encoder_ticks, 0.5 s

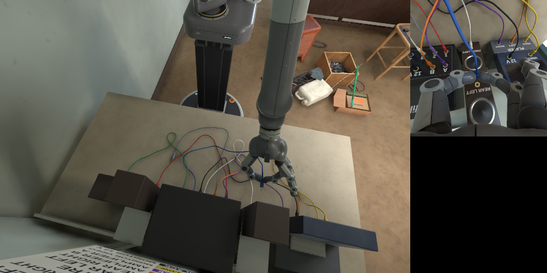R joints -43 44 -17 103 -57 -2 6, 690 320 212, 57 17 -81, 0 98 21, 4, tips 0 -18 158, 30 95 176, 0 10 161, -30 95 176. Torso joints 897. Base. Camera 876 158 863, -42 -10 -90, -22 98 0
1553,2553,1851,3220,1405,2022,2121,4,0,-18,158,30,95,176,0,10,161,-30,95,176,897,0,0,2048

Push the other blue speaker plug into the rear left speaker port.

1587,2562,1880,3198,1391,2029,2113,0,0,-11,154,30,93,177,0,-2,154,-30,94,177,897,0,0,2048
